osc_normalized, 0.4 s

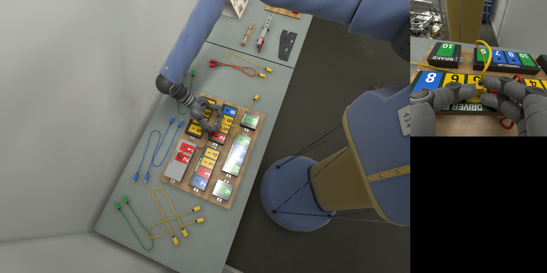R 546 -330 918, -64 52 -57, 57 81 10, 6, tips 0 -14 159, 15 14 162, -15 14 163. Base. Camera 627 86 2005, 0 -32 -95, -99 16 -5

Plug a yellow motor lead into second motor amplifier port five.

[0.000, 0.000, -0.013, 0.000, 0.000, 0.000, 1.00, 0.000, 0.000, 0.000, 0.000, 0.000, 0.000, 0.000, 0.000, 0.000, 0.000, 0.000, 0.000]
